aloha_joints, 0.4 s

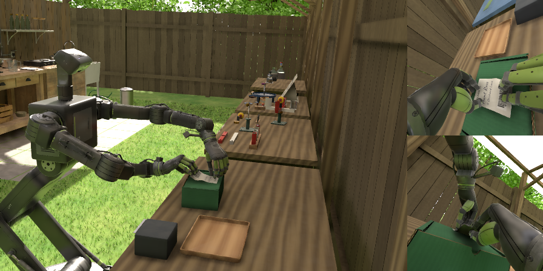R joints 70 8 -105 88 -33 -91 117, 601 43 922, 91 7 -41, 42 -13 90, 0, tips 15 38 123, 20 48 125, 4 51 123, -12 49 121, -27 48 109. L joints 87 16 -85 49 96 -52 -19, 681 56 913, 6 -2 -100, -67 74 -6, 22, tips 15 -28 124, 21 -65 126, 4 -66 125, -12 -66 121, -27 -68 110. Torso joints 358. Base. Camera 962 -1571 1514, -19 95 -25, 98 21 5
[1.517, 0.284, -1.492, 0.856, 1.680, -0.903, -0.340, 0.23, 0.015, -0.028, 0.124, 0.021, -0.065, 0.126, 0.004, -0.066, 0.125, -0.012, -0.066, 0.121, -0.027, -0.068, 0.110, 1.223, 0.146, -1.836, 1.530, -0.577, -1.580, 2.040, 0.00, 0.015, 0.038, 0.123, 0.020, 0.048, 0.125, 0.004, 0.051, 0.123, -0.012, 0.049, 0.121, -0.027, 0.048, 0.109, 0.358, 0.000, 0.000, 0.000]

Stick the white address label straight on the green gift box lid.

[1.503, 0.277, -1.509, 0.844, 1.691, -0.877, -0.355, 0.23, 0.015, -0.029, 0.125, 0.021, -0.065, 0.126, 0.004, -0.065, 0.125, -0.012, -0.065, 0.121, -0.027, -0.068, 0.110, 1.226, 0.147, -1.835, 1.531, -0.574, -1.577, 2.039, 0.00, 0.016, 0.050, 0.119, 0.020, 0.044, 0.123, 0.005, 0.048, 0.122, -0.012, 0.049, 0.121, -0.027, 0.048, 0.109, 0.358, 0.000, 0.000, 0.000]
